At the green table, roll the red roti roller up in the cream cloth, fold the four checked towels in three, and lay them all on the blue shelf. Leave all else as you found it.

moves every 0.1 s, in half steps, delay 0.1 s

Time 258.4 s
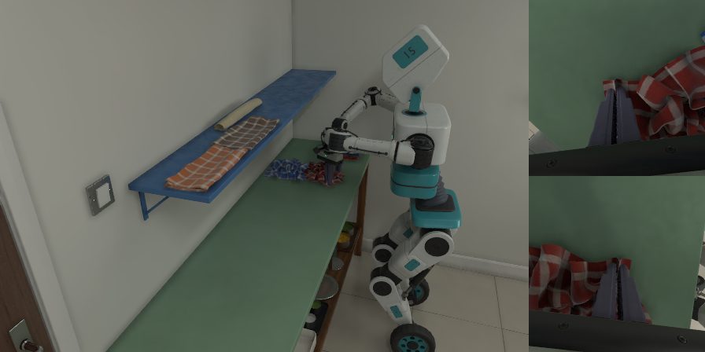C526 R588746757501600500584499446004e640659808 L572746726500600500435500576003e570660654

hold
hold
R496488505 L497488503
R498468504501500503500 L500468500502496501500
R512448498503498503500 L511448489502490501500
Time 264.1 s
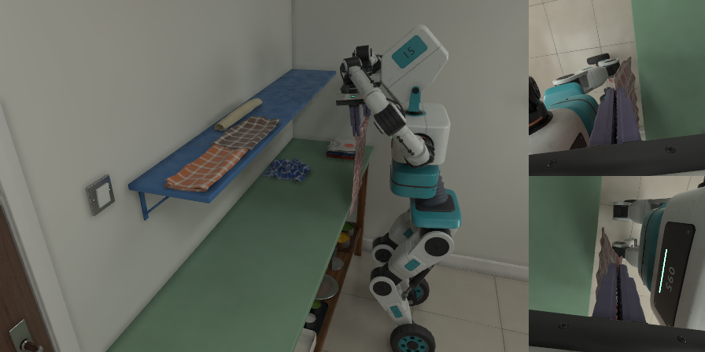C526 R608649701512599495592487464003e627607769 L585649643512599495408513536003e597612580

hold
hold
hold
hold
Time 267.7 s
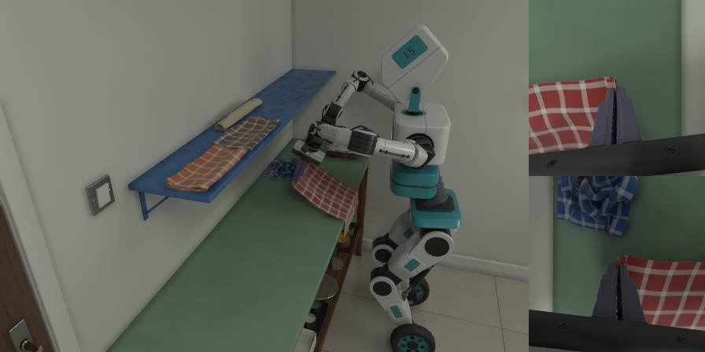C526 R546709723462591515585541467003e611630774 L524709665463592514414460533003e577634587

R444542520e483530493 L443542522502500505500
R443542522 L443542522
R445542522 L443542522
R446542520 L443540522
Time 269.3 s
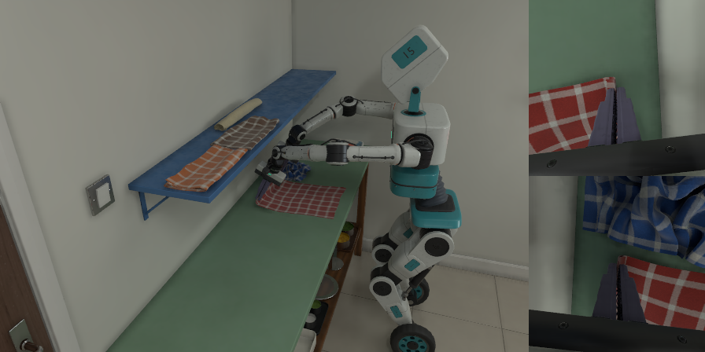C526 R507737738460590515584543467003e598656762 L484737680460590516416457532003e563657618

hold
hold
R505486498499500497500 L505488498499500497500
R510472496499500493500 L512472497497500492500
R518462493498500490500 L520460493496500490500
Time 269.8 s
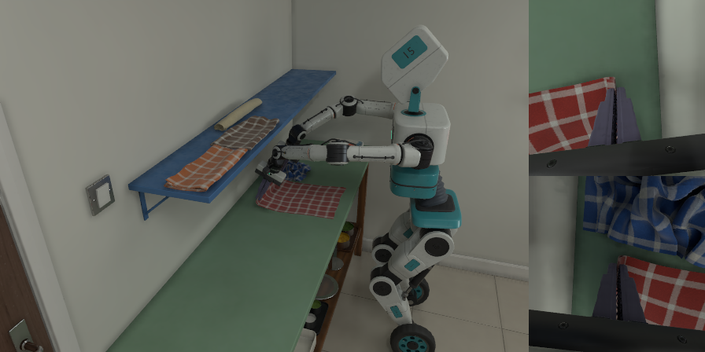C526 R507736738460590515584543467003e598656762 L484736680460590515416457533003e563657618

R526460489495500487500 L527458492495500487500
R535460489494500484500 L534460486494500484500
R541460485494500482500 L540460487494500482500e503472497
R546464483493500480500 L548464484493500480500e505468498
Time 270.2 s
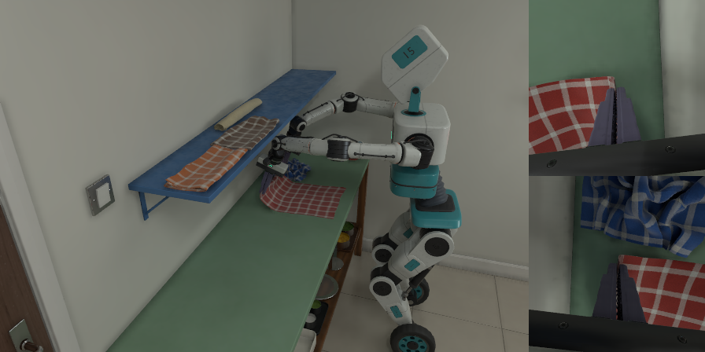C526 R512727736469594512588534466003e599651763 L490727678469594512412467534003e563652617

R550468484493500480500 L553468481492500479500
R553480483493500480500 L555480482493500482500
R553492481493500482500 L555492482494500482500
R554506480494500484500e507494514 L553506481494500484500
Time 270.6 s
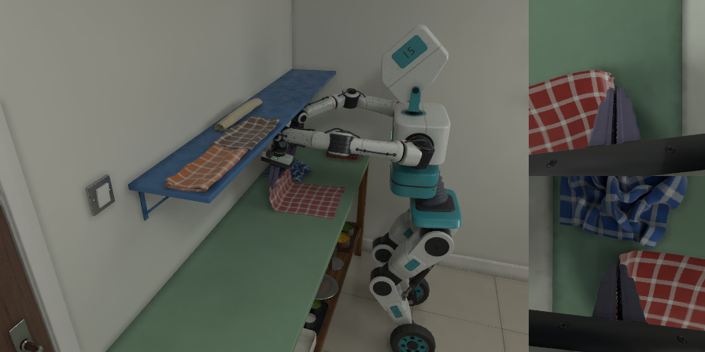C526 R523721733482598507591519464003e600647765 L501721674482598507408481536003e565646615

R555518482495500485500e507496514 L553518481494500484500
R555526482497500488500 L555526482495500487500
R553530481497500488500 L553530481496500490500
R551530482496500490500 L551532482498500490500
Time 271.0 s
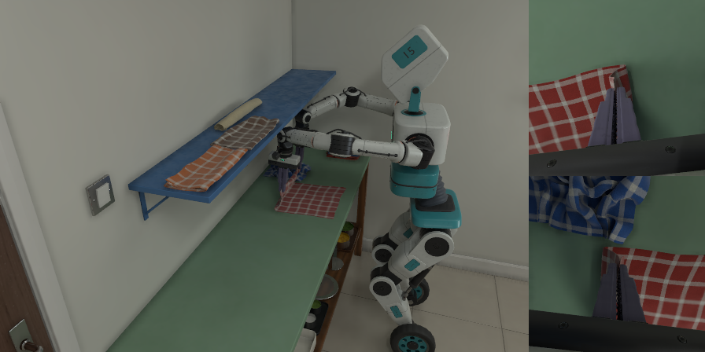C526 R535724728492600503593508464003e602647768 L513724670493600502407492536003e565646611

R551530482497500492500 L551532482497500492500e504502476
R548532484498500495500 L548532484499500493500e506498474
R546536485498502495500 L546532485498500495500
R536536487 L536536487
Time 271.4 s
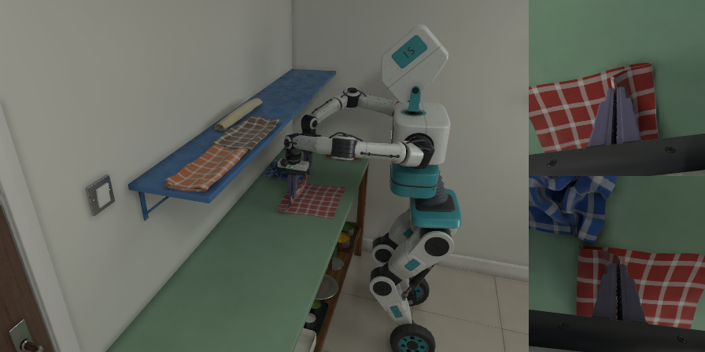C526 R546731724498600501593502464003e603649772 L524731666498600501407498536003e566646605

R525534491 L525536491
R515530495 L516530494501500498500
R510524498e498506499 L510524498
R503522499e497506497 L503522499
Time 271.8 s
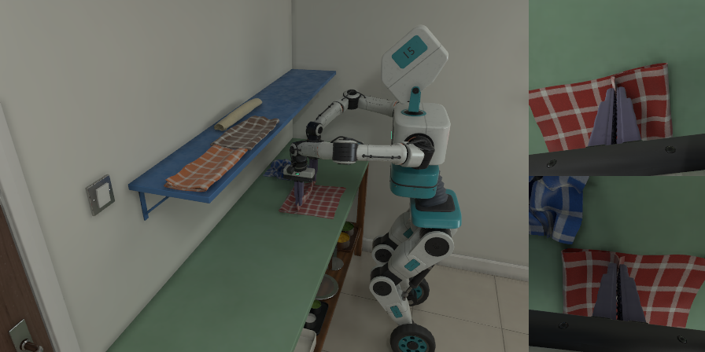C526 R552738722499600500593501463003e604652774 L530738664499600500407500536003e566649602

R498522499e496506494 L497522501
R493522501e494514493 L492520503
R490516504e494512493 L490516504
R489514506 L490516504
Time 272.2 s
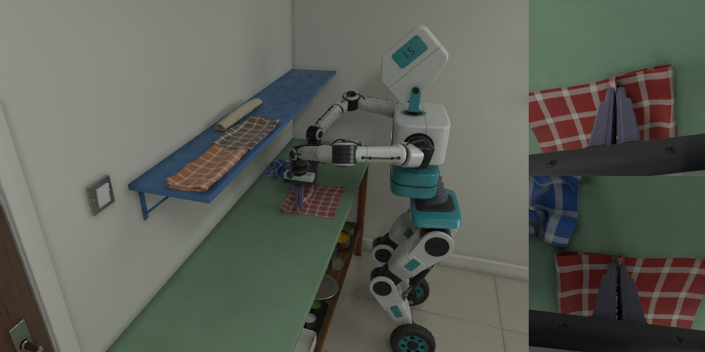C526 R552743722500600500593500463003e603654773 L530743664500600500407500536003e566651603

R491518507 L490518502
R494520504 L490512502
R494514504500498500509 L492508503500500500509
R497512503
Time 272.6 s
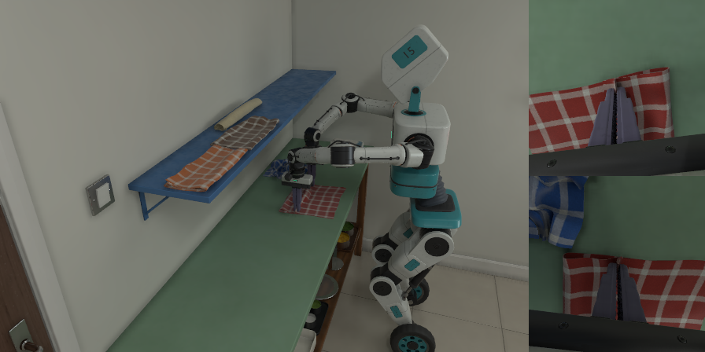C526 R550745723499600500593501463004e602656772 L528746665500600500407500536003e565653604

hold
hold
hold
hold
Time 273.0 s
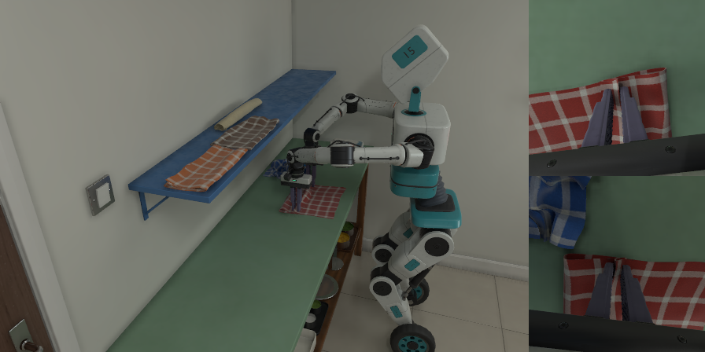C526 R549746723499600500593501464012e602656772 L527746665500600500407500536012e565653605

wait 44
R499506502500500500506 L500506500500500500506
R497506503 L497506501
R492506503500500500512 L492506503500500500512
R490506504 L490506502
R495506502501500498506 L493506501500500500506
